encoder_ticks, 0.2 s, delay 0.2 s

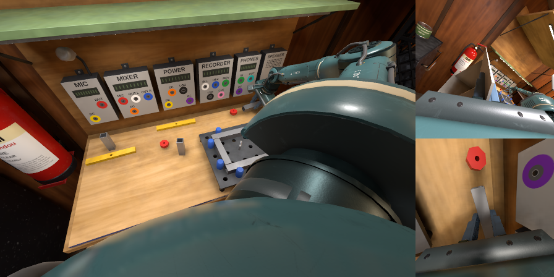R joints 70 92 -103 66 -68 36 -102, 350 -722 54, 37 -15 -91, 84 -36 40, 26. L joints 49 124 -77 88 26 83 99, 294 539 409, 70 -71 -1, -62 -62 48, 3. Torso joints 463. Base. Head -49 48. Camera 82 -59 549, 44 -50 -75, -75 -66 0
2840,3096,871,2798,1273,2460,891,26,2608,3459,1173,3045,2341,2998,3172,3,463,0,0,2048,1494,2596

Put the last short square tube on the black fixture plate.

2932,3244,916,2997,1097,2632,1300,0,2612,3457,1167,3045,2347,3000,3170,0,465,0,0,2048,1495,2596
